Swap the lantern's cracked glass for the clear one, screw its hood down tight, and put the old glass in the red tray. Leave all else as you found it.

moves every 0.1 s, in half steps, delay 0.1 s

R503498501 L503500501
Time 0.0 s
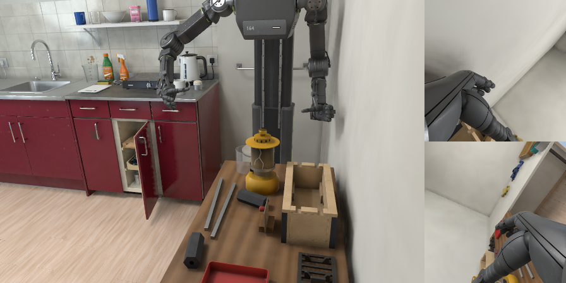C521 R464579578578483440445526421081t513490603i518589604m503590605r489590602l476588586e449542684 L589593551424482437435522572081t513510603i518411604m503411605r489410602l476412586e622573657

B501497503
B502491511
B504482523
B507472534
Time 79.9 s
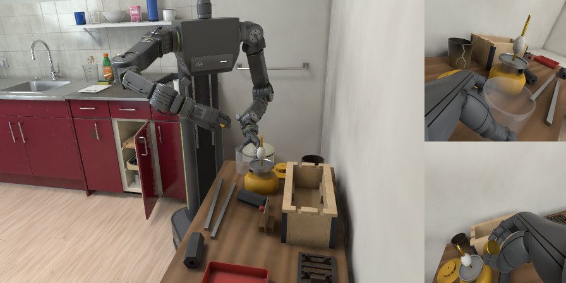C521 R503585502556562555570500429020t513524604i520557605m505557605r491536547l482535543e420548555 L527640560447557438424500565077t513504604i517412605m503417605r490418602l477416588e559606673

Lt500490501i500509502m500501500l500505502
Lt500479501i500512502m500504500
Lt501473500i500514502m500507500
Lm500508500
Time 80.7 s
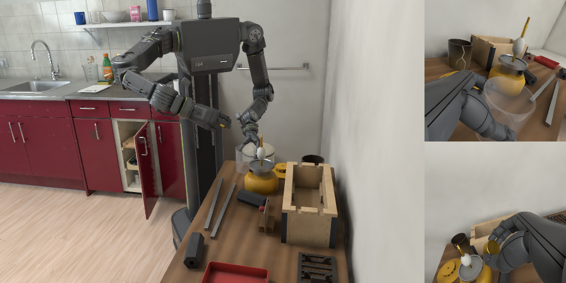C521 R503585502556562555570500429020t513524604i520557605m505557605r491536547l482535543e420548555 L527638560447557438424500565072t513501605i517416605m503417605r490422602l477421590e559606673

L507394480500494500500e519498468
L508382468500490500500
L510380463498490501500
L509380461498488501500
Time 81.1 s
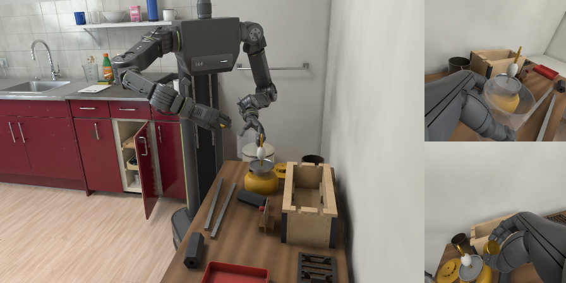C521 R503585502556562555570500429020t513524604i520557605m505557605r491536547l482535543e420548555 L528619556450558436421500562072t513501605i517416605m503417605r490422602l477421590e562605668

L511380460498488501500
L510380457500488500500
L513384453500486500500e474496404
L515392444500484500500
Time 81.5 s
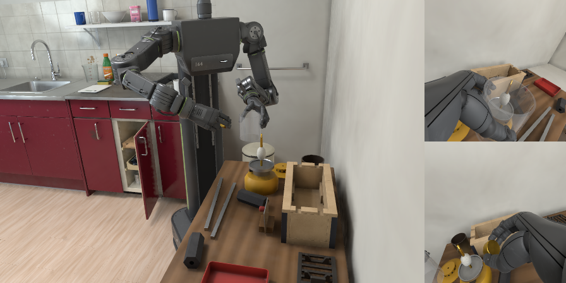C521 R503585502556562555570500429020t513524604i520557605m505557605r491536547l482535543e420548555 L530598548455558432417500556072t513501605i517416605m503417605r490422602l477421590e562605655

L517404432498480501500
L519430413498476501500
L524460405498472501500
L522494419500476500500
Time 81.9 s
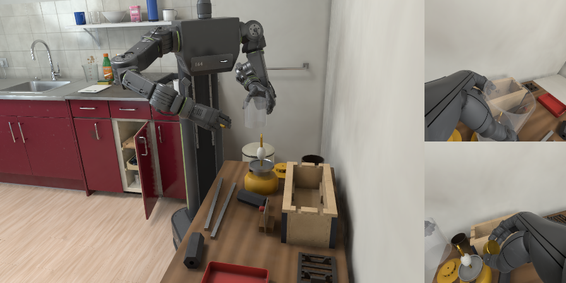C521 R503585502556562555570500429020t513524604i520557605m505557605r491536547l482535543e420548555 L534583534463558427411500545072t513501605i517416605m503417605r490422602l477421590e555602636

L516516445499484498500
L509520475
L506510493497496499500
hold
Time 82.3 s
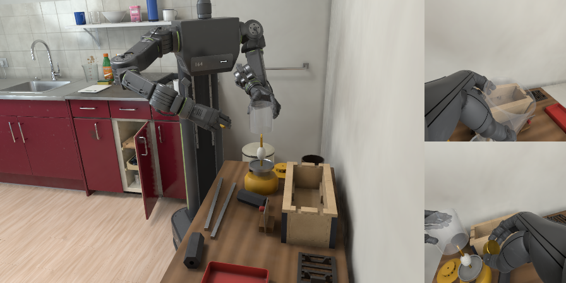C521 R503585502556562555570500429020t513524604i520557605m505557605r491536547l482535543e420548555 L536585524471558424407500536072t513501605i517416605m503417605r490422602l477421590e551599627

L502500504
hold
hold
hold
Rt500515495i499491497m501493498 L501520506498500501500
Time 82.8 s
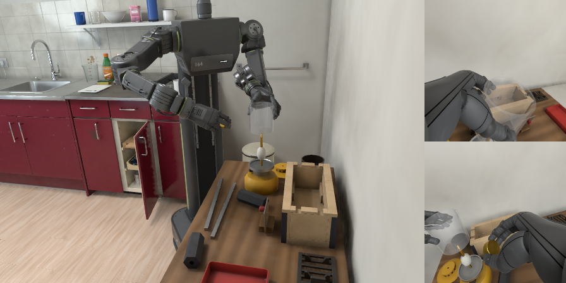C521 R503585502556562555570500429020t513524604i520557605m505557605r491536547l482535543e420548555 L536585524471557423407501536072t513501605i517416605m503417605r490422602l477421590e551599627

L501546508
L501574508498500501500
L502590506498500501500
L502598504
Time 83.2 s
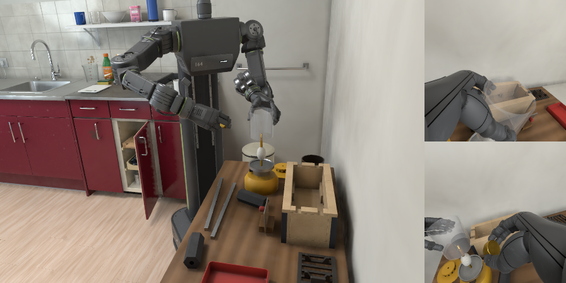C521 R503585502556562555570500429020t511524604i520556605m506558605r491536547l482535543e420548555 L536592524471557423407501536072t513501605i517416605m503417605r490422602l477421590e551601631

Rt503516495 L502598504
L500586504
L500566504
L502538504
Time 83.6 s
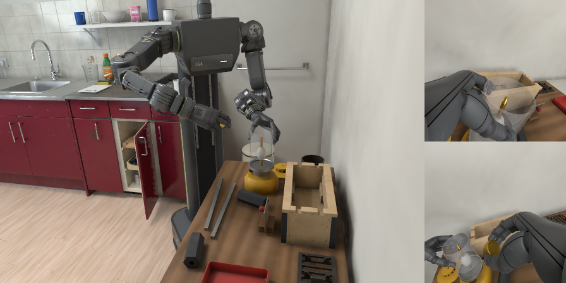C521 R503585502556562555570500429020t511524604i520556605m506558605r491536547l482535543e420548555 L536609524471556422407501535072t513501605i517416605m503417605r490422602l477421590e551603636

L502516504t500475500i500512502
hold
hold
Rt504516495
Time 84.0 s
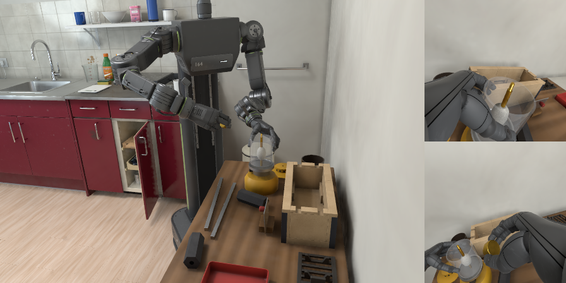C521 R503585502556562555570500429020t511524604i520556605m506558605r491536547l482535543e420548555 L536615524471556422407501536072t512501605i517416605m503417605r490422602l477421590e550604638

L502498504
L502500504
L503504503
L503508503
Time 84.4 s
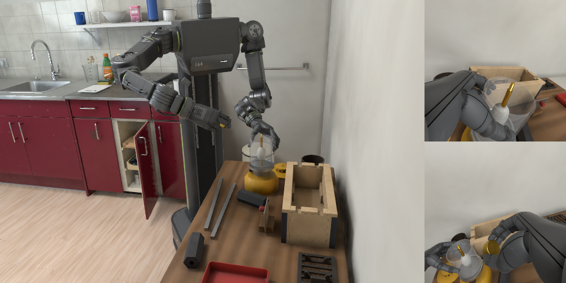C521 R503585502556562555570500429020t513524604i520556605m506557605r491536547l482535543e420548555 L536615524471556423407501535072t512501605i517416605m503417605r490422602l477421590e550604638

L503512503
L502514504
L501514502
L501510502
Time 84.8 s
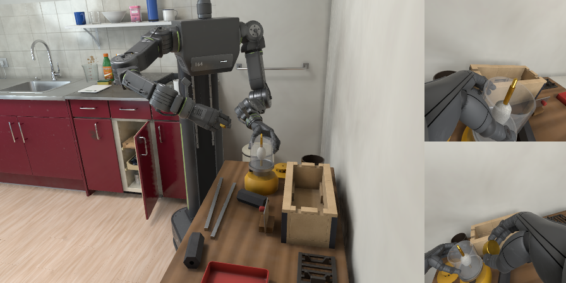C521 R503585502556562555570500429020t513524604i520556605m506557605r491536547l482535543e420548555 L537617524471556423407501535072t512502605i517416605m503417605r490422602l477421590e550604638

hold
L502500504
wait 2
Lt500488501i500506502m500504501r500502500
L502498504t499500500i499500500m500501500r500500501
L502498506t500501500i500499500m500499500r500499500l500499500
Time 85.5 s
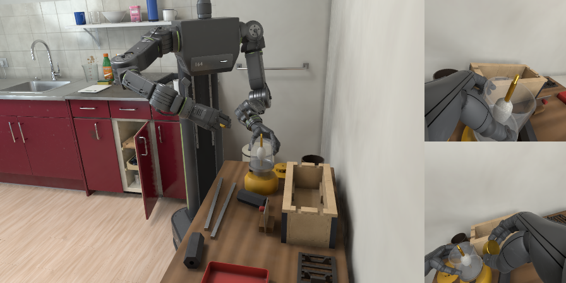C521 R503585502556562555570500429020t513524604i520556605m506557605r491536547l482535543e420548555 L537618524471556423406501535074t513503605i517415605m503417605r490422602l477421590e550604638

L505494511t500501500i500499500m500498500r500498500l501500500
L509482527t500501501i500498500m500497500r500497500l500498499
L517468545t500502500i500498499m500497500r500497500l500497499
L528460566t500505499i500498499m500495500r500492500l500494497
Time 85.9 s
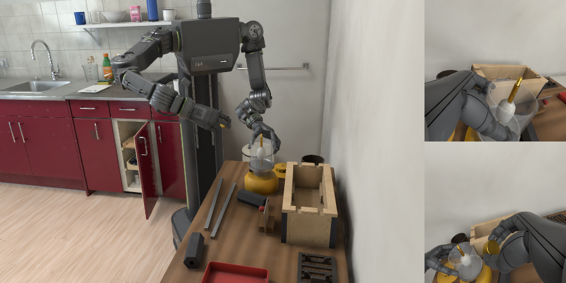C521 R503585502556562555570500429020t513524604i520556605m506557605r491536547l482535543e420548555 L538616528471556423406501535079t513505605i517414605m503414605r490419602l477418589e552605642

L540466583502498499500t500505499l500492496
L551500589506492499500r500493500
L559538586510488498500r500497500l500497499
L563568580512486497500t500501500
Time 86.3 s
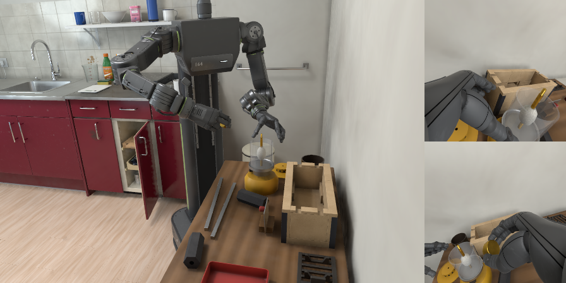C521 R503584502556562555570500429020t513524604i520556605m506557605r491536547l482535543e420548555 L546615543474559423405500532081t513510603i517415605m503410605r489410602l477411585e558606654

L565580576512486497500
L565582575512484497500i501496499
L561580572512484497500
L550568561509486496500
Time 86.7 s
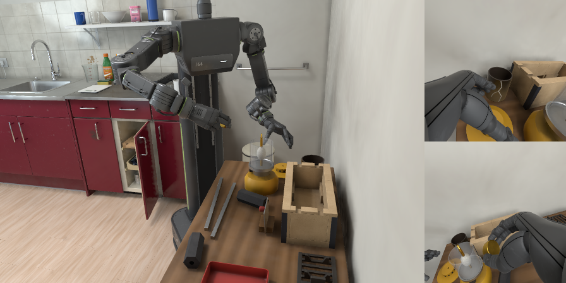C521 R503585502556562555570500429020t513524604i520556605m506557605r491536547l482535543e420548555 L556628554481564426403499524081t513511603i518413605m503410605r489410602l477413586e561606665

L540552548507490497500
L523530529
hold
L502502506
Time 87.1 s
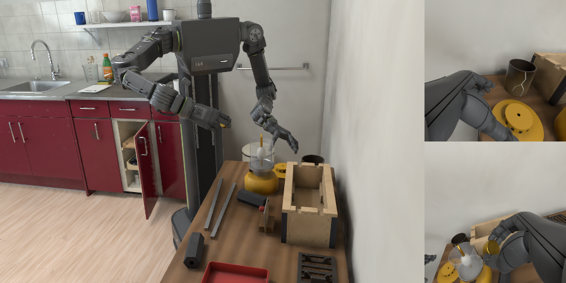C521 R503585502556562555570500429020t513524604i520556605m506557605r491536547l482535543e420548555 L563636562486567427402500519081t513510603i518411604m503410605r489410602l477413586e563605672

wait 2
Lm500501500
Li498500500m500513500r500506501l499500500
Li497500500m500540488r500533497l501517505
Li496500500m501546471r501553475l504543498
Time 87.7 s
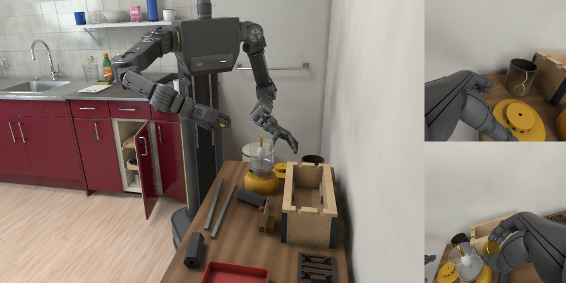C521 R503585502556562555570500429020t513524604i520556605m506557605r491536547l482535543e420548555 L563636562486567427402500519081t513510603i517411604m503420605r489415603l477415587e563605673

Li497500500m502534461r502544458l506551475
Li498500500m502514470r501521462l504532460
Ll501510470
L501500502l500500486
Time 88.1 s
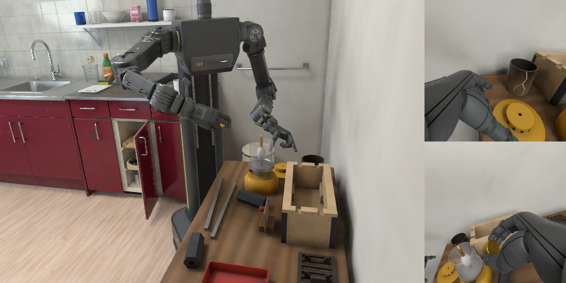C521 R503585502556562555570500429020t513524604i520556605m506557605r491536547l482535543e420548555 L563636562486567427402500519061t513510603i513411604m505463565r491466562l482468558e563605673

hold
Rt504516495 L499508492t500495501i500505501r500499496l500500497
L494522476
L491536463t500494501i500504501
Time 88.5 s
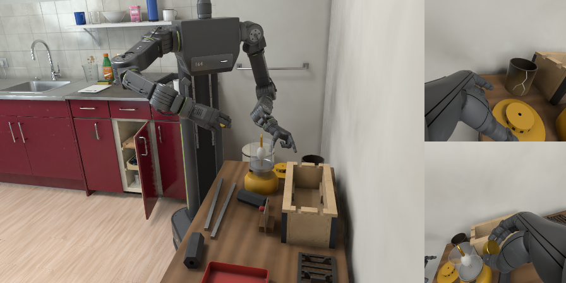C521 R503584502556562555570500429020t514524604i520556605m506557605r491536547l482535543e420548555 L563638560486567427402500519055t513507604i513416605m506463563r491466556l482467550e562605671

L489544455i500503501
L489544455t500491502i500509502m500500499r500500499l501500499
L491538458t500499500i500502500m499500500r500501500l501500500
Rt501516495m499494498 L494528470t500495501i500504501m500500499r500500499
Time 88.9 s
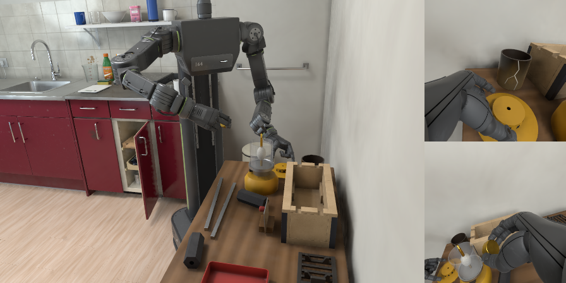C521 R503585502556562555570500429020t515524604i520556605m506557605r491536547l482535543e420548555 L561645553486567427402500519046t513500605i513421606m506463562r491466555l482467549e559606664

L497516484t499502499i499497499m500500501r500500501
Lt499499499i499501499
Lt500499499
L499500503t500497500i500502500
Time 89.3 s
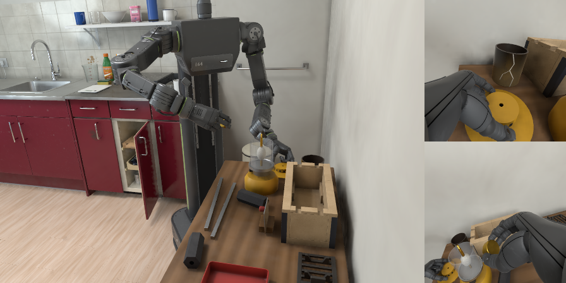C521 R503585502556562555570500429020t514524604i520556605m505557605r491536547l482535543e420548555 L561648550486567427402500519045t512500605i512422606m505463563r491466556l482467550e557607659

Lt500496500i500504500
Rt500516495i498492498 Lt500496500m500500499
Lt500497500i500503500
L501498502t500497500i500504500
Lt500497500
